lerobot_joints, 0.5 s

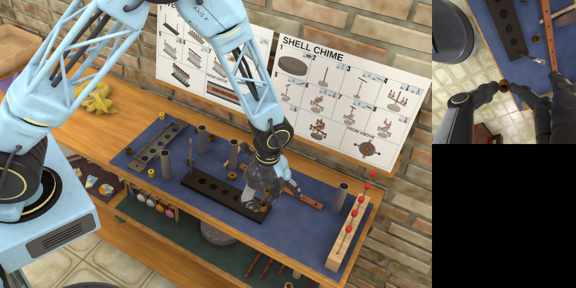R joints 26 35 6 121 -7 21 -12, 597 -200 173, 4 0 -100, 100 -6 4, 18, tips 0 -22 175, 30 98 176, 0 19 177, -30 98 176. Torso joints 593. Camera 79 -702 1078, 42 58 -70, 82 -57 1
{"j1.pos": 26.2, "j2.pos": 35.1, "j3.pos": 6.0, "j4.pos": 120.9, "j5.pos": -6.6, "j6.pos": 21.5, "j7.pos": -12.1, "grip.pos": 12, "thumb_x.pos": 0.0, "thumb_y.pos": -21.9, "thumb_z.pos": 175.4, "index_x.pos": 30.3, "index_y.pos": 97.9, "index_z.pos": 175.7, "middle_x.pos": 0.0, "middle_y.pos": 19.1, "middle_z.pos": 177.1, "ring_x.pos": -30.3, "ring_y.pos": 97.9, "ring_z.pos": 175.6, "t1.pos": 592.9}

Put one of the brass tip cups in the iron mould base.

{"j1.pos": 14.0, "j2.pos": 30.1, "j3.pos": 3.4, "j4.pos": 125.2, "j5.pos": -4.7, "j6.pos": 22.3, "j7.pos": 0.2, "grip.pos": 2, "thumb_x.pos": 0.0, "thumb_y.pos": -9.4, "thumb_z.pos": 171.1, "index_x.pos": 30.3, "index_y.pos": 94.4, "index_z.pos": 176.2, "middle_x.pos": 0.0, "middle_y.pos": 1.4, "middle_z.pos": 170.0, "ring_x.pos": -30.3, "ring_y.pos": 94.4, "ring_z.pos": 176.2, "t1.pos": 592.7}
